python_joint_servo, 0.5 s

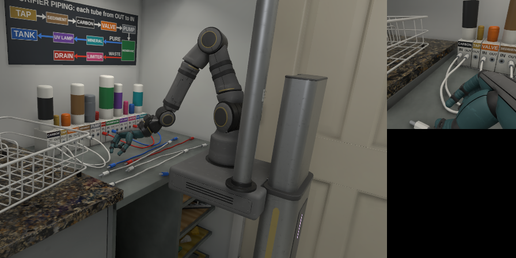R joints 23 21 32 142 -48 -34 67, 400 191 74, -6 71 -71, 100 8 0, 11, tips 12 22 104, 13 56 105, 6 36 62. Torso joints 580. Base. Camera -332 924 447, 49 -84 -26, -85 -52 9
arm.servo_j([0.398, 0.371, 0.559, 2.482, -0.842, -0.594, 1.172])
arm.gripper.move(0.011)
arm.move_thumb(0.012, 0.022, 0.104)
arm.move_index(0.013, 0.056, 0.105)
arm.move_middle(0.006, 0.036, 0.062)
torso.move(0.580)
base.move(0.000, 0.000, 0.000)

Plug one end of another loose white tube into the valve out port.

arm.servo_j([0.203, 0.633, 0.479, 2.387, -0.587, -0.666, 0.869])
arm.move_index(0.013, 0.057, 0.105)
